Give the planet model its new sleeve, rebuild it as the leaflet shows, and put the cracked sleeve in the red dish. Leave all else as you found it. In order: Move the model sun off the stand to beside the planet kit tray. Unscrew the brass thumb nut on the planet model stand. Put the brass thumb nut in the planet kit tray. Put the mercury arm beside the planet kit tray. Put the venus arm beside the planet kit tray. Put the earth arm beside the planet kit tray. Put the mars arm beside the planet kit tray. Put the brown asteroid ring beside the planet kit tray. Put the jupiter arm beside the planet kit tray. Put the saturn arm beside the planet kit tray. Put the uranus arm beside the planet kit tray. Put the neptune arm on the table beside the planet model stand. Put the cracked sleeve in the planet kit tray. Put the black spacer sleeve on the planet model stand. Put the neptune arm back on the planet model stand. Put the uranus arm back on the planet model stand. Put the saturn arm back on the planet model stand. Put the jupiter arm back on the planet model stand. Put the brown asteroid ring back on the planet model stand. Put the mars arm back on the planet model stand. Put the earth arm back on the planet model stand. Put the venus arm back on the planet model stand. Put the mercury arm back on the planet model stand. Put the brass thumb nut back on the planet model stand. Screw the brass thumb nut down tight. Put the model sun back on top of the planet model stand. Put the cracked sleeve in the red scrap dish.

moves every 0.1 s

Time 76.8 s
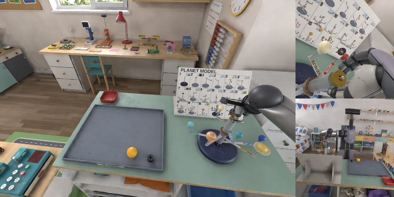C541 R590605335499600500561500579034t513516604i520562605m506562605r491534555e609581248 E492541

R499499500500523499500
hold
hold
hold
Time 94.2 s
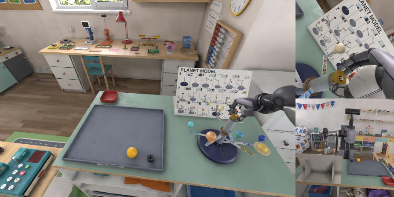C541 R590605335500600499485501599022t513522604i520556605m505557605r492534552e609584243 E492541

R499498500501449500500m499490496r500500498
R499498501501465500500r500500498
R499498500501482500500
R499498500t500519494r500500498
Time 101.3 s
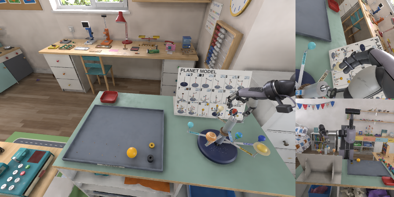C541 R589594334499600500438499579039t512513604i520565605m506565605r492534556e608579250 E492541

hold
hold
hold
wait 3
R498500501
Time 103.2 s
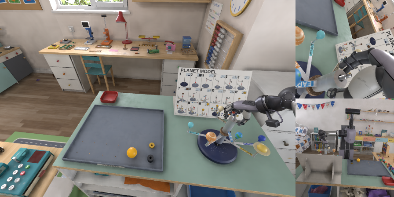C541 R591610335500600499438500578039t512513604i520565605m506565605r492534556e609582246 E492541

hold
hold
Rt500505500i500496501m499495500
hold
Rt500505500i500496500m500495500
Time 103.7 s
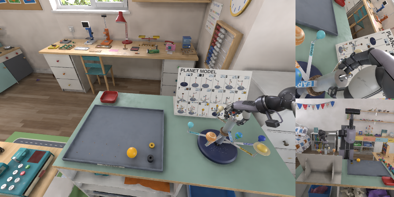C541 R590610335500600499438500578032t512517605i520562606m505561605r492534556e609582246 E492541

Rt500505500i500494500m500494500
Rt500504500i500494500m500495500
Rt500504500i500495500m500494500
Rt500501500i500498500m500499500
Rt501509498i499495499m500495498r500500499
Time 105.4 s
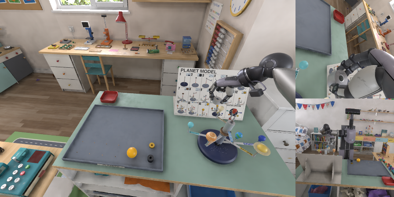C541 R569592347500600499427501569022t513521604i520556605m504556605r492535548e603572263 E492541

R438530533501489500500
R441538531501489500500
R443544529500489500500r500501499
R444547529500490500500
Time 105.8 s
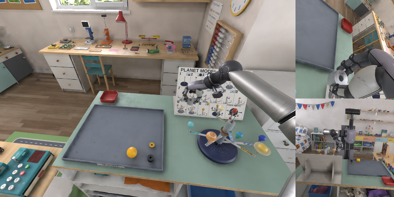C541 R547605358500600499418501558022t513521604i520556605m504556605r492535547e595570277 E492541

R445547529501490500500
R445547529501490500500
R445547529501490500500e457520537
R445547529501490501500
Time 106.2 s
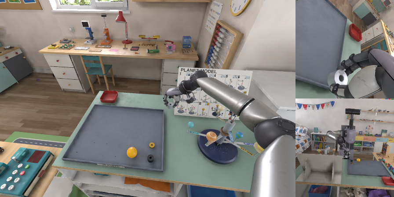C541 R528622369500600499412501547022t513521604i520556605m504556605r492536547e581574291 E492541

R449549527501491501500
R454551524501492500500
R465553518501493500500
R477554511
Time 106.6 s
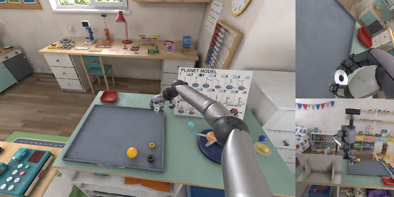C541 R513641377500600499407500538022t513521604i520556605m504556605r492536547e562584301 E492541

R489550505501498500500
R496541501
R499529500
R500519499
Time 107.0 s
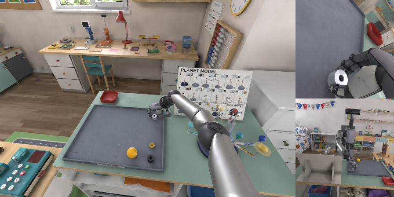C541 R511655378500600499407500537022t513521604i520556605m504556605r492536547e552593303 E492541

R500511499
R500505499t500522492
hold
hold
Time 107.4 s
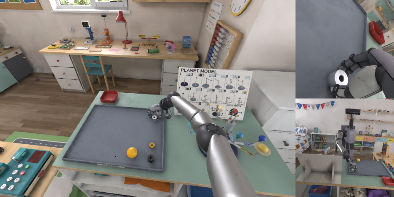C541 R511658378500600499407500537022t511521604i520556605m504556605r492536547e551595303 E492541

hold
hold
hold
hold
hold
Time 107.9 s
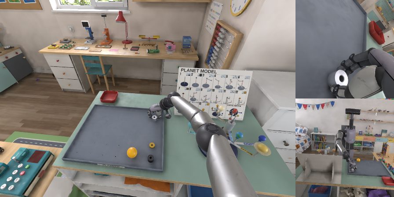C541 R511658378500600500407500537022t511521604i520555605m504556605r492536547e551595303 E492541

Rt501512497i499494498m500494498
R500498499t501500500i500499500m500499500
Rt500499500i500502500m500501500
Rt500498500i500503500m500503500
Rt500497500i500504500m500504500
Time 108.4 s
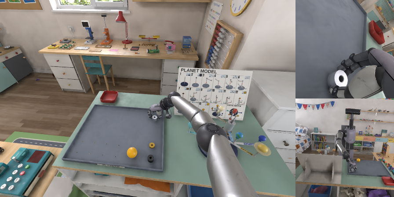C541 R511657378500600500407500537026t511519604i520557605m504558606r492536547e551595303 E492541

Rt500493500i500508500m500508500r500499502
Rt501494500r500499504
Rt501496500m501505500r500499505
Rt501499500r500499505
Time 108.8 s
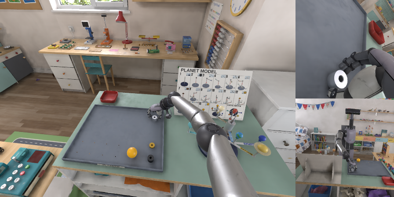C541 R511657378500600500407500537039t512513604i520565605m504565606r492535550e551595303 E492541

Rr500499504
R499491499r500499504
R499476499
R502459497500501500500e522479499
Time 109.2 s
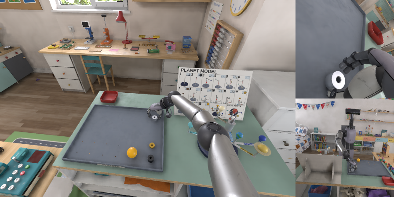C541 R511655378500600499407500537040t512513604i520565605m505566606r492534555e553593303 E492541

R506445495500503500500e531472495
R518441489500509500500
R534445481500517499500
R548452472500524500500
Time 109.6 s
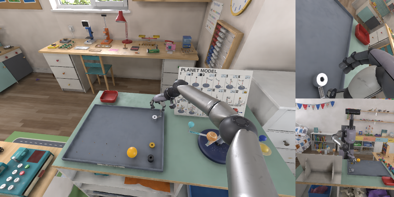C541 R517635375500600500411500546040t512513604i520565605m505566606r492534556e568581299 E492541

R555458467500528500500e567469456
R557461465500530501500e560476451
R557462465499530501500e551484450
R558462465499530500500e545492447
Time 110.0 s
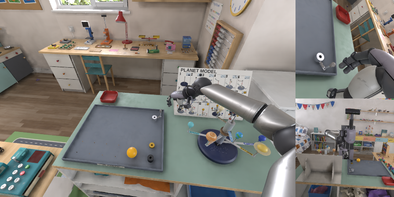C541 R538621364500600501434499575040t512513604i520565605m505566606r492534556e590571283 E492541

R559461466499530500500
R559461466499530500500
R559461466499531500500
R559462466499531499500
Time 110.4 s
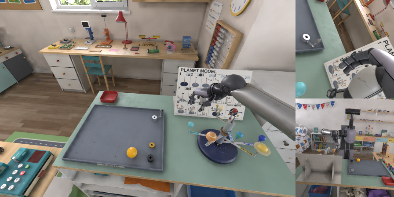C541 R559607352499600500466499594040t512513604i520565605m505566606r492534556e603572264 E492541

R560461467499531499500
R559462468499530499500
R558463468499529499500
R549475472499525499500
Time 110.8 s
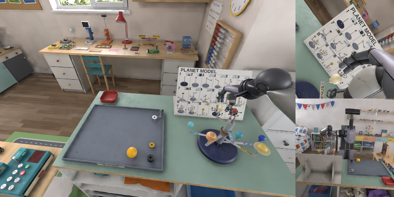C541 R581593340499600501503499600040t512513604i520565605m505566606r492534556e608578252 E492541

R535494480499518499500
R520507488499511499500
R509509495
hold
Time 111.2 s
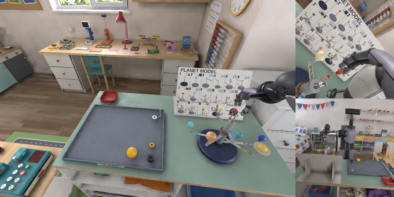C541 R590593335500600501520500598040t512513604i520565605m505566606r492534556e609582247 E492541

hold
hold
R499514500
R499530500
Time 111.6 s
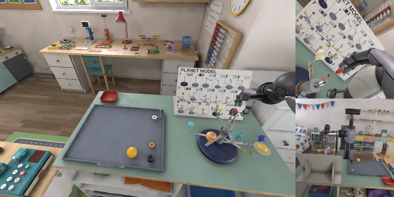C541 R591595335500600500520500598040t512513604i520565605m505566606r492534556e609582247 E492541

R499544500
R498548500
R498541499
R499530499
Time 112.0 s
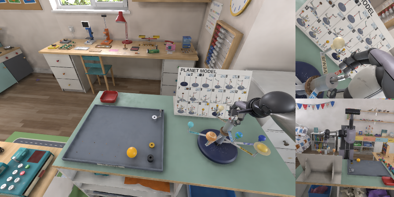C541 R590611335500600500520500598040t512513604i520565605m505566606r492534556e609586243 E492541

R499516500
hold
hold
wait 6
Rt500505500i500495500m500494499
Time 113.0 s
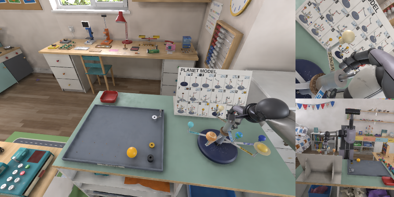C541 R591615335500600500520500598040t512513604i520565605m505566606r492534556e609587242 E492541

hold
Ri500495500
Rt500504500i500495500m500495500
Rt500504500i500495500m500496500
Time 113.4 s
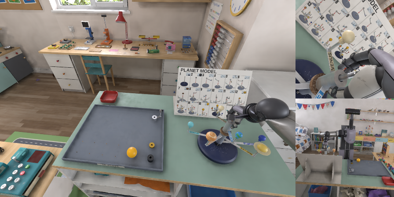C541 R591615335500600500520500598029t512518604i520560605m505560605r492534556e609587242 E492541

Ri500494500m500496500
Rt500504500i500494500m500495500
Rt501504499i499497499m500498499
Rt501513497i499494498m500495498r500500498
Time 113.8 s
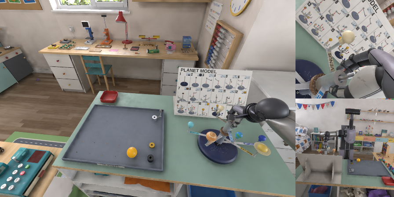C541 R591615335500600500520500598024t512519605i520556606m505557605r492534556e609587242 E492541

Rt502521493i498490496m500491496
R499492500t502522493r500500497
R499479500t502522493i498488496m499489496
R498465500r500500498
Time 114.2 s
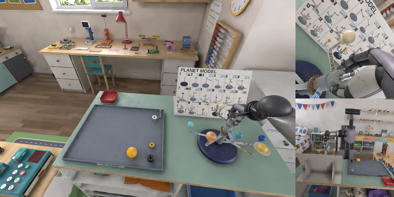C541 R590611335500600500520500598022t513521604i520556605m505556605r492534553e609587242 E492541

R498457500r500500498
R496454501500501500500r500500498
R492454502500503500500
R480470507499507500500r500500498
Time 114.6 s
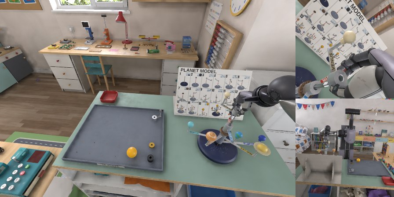C541 R589595335500600500522500597022t513521604i520556605m504556605r492534551e609582247 E492541

R462499513499513500500
R448525519500518500500
R441539521500521500500r500501498
R439542521500521500500e479479548
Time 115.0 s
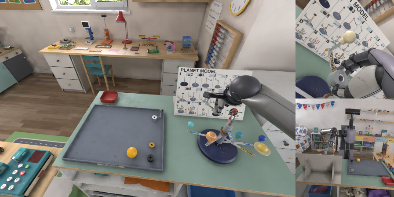C541 R571603342500600499543501590022t513521604i520556605m504556605r492534548e606574258 E492541

R439543521500521500500
R439543521501522500500
R440543521501522500500t501522493r500501499
R443544519501521500500
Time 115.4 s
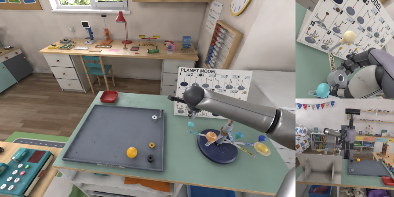C541 R550619349500600499566501575022t512521604i520556605m504556605r492535547e593568278 E492541

R449547517501518500500
R459550513501514500500e457514538
R472553508501510500500e466521528
R484554504501506501500e478526518
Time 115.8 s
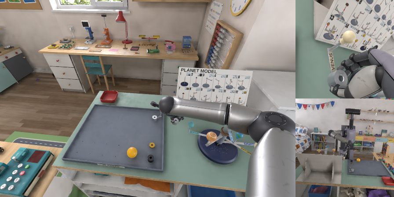C541 R537638354500600499577500563022t512521604i520556605m504556605r492536547e577571294 E492541

R492554501
R497548500
R499538499500500500500
R499527499
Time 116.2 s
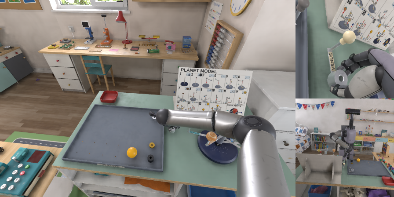C541 R535655354500600499578501562022t512521604i520556605m504556605r492536547e572579297 E492541

R499518499
R499511499
hold
hold
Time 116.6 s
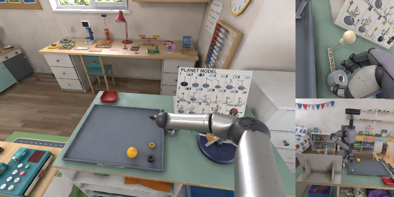C541 R535659354500600500578500562022t512521604i520556605m504556605r492536547e570581298 E492541

hold
hold
hold
hold
R500499498
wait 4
Rt500511497i499494498m501495498
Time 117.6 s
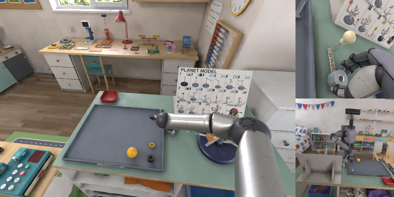C541 R535659354500600500578500562022t512521604i520556605m504556605r492536547e571581298 E492541

R499498499t499500500i500499500m500499500
Rt500498500i500502500m500501500
Rt500498500i500503500m499503500
Rt501497500i500504500m500504500
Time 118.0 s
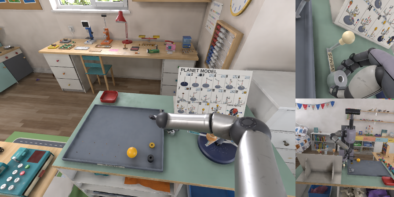C541 R535659354500600500578500562026t511518604i520558605m504557605r492536547e571581298 E492541

Rt501494500i500507500m500508500r500499502
Rr500499504
Ri500505500m501505500r500499504
Rt500499500r500499505
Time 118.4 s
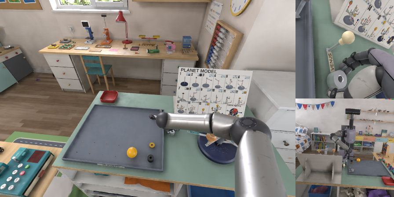C541 R535659354500600500578500562039t512513604i520564605m504565605r492534550e571581298 E492541

Rr500499505
R499492499
R499478499
R499462500e509487495
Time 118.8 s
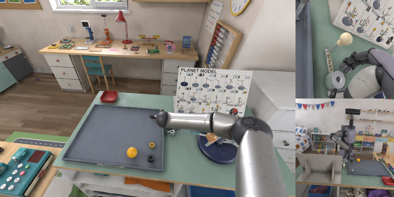C541 R535656354500600499578501562040t512513604i520565605m505565605r492533555e571579297 E492541

R500450500
R503444498501498500500
R508441496501493501500
R517442492502486502500
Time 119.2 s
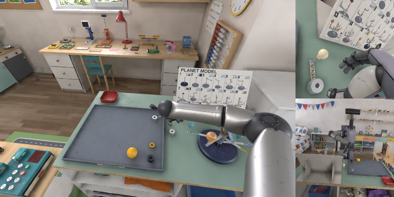C541 R537637354499600501576500565040t512513604i520565605m505565605r492533555e577572294 E492541

R529448488504476504500
R539456484505469506500e561503441
R545462482505464508500
R547466482504463508500
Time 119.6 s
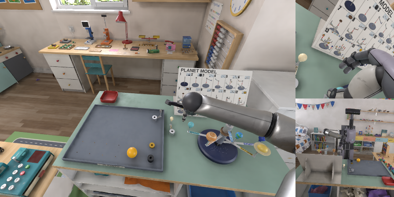C541 R549621349491600504550501587040t512513604i520565605m505565605r492534555e596571275 E492541

R547467483503462508500
R547467484502462509500
R548467484501462509500
R548467485501462509500
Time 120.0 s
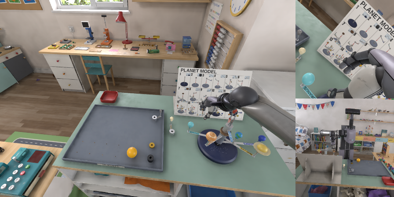C541 R566609344479598499505502600040t512513604i520565605m505565605r492534555e607579254 E492541

R548468485500461509500
R546468486499461509500
R543469486497462509500
R536474488497467508500
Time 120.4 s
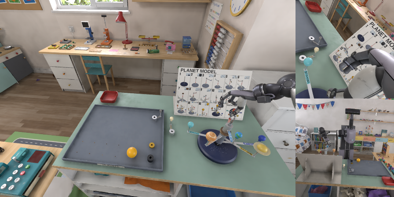C541 R583598338471595486459501591040t512513604i520565605m505565605r492534555e607578253 E492541

R527483490498475506500
R516492493498483503500
R507498496
hold
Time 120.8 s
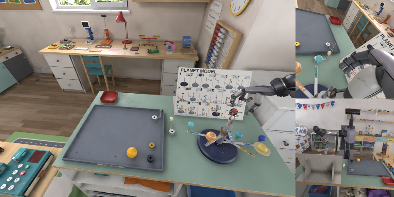C541 R591593335470593477438500579040t512513604i520565605m505565605r492534555e605574259 E492541

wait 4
R499500500
hold
R499500500
hold
hold
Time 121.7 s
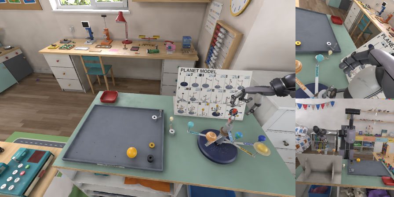C541 R591594335471593476438500578040t512513604i520565605m505565605r492534555e605574259 E492541

R499512500
R499526500
R499539499
R499544499
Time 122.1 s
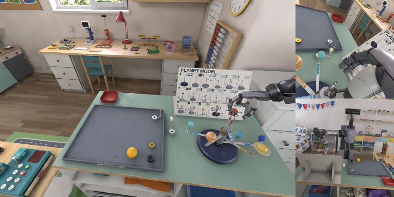C541 R591602335471593476438500578040t512513604i520565605m505565605r492534555e606576258 E492541

R499545499
R499542499
R499534499
R499524499
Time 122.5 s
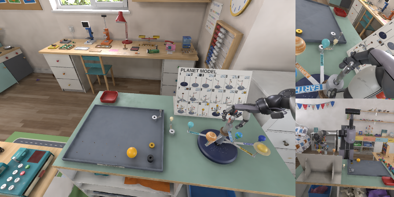C541 R591617335471593476438500578040t512513604i520565605m505565605r492534555e607579256 E492541

R499512500
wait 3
R499499499
hold
Rt500505500i500495500m500495500
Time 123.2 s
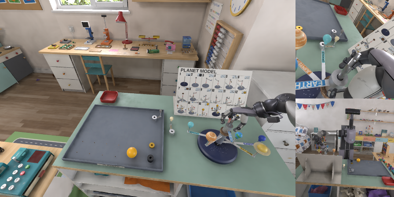C541 R591620335471593476438500578040t512513604i520565605m505565605r492534555e607579256 E492541

hold
Rt500505500
Rt500504500i500495500m500495500
Rt500504500i500496500m500495500
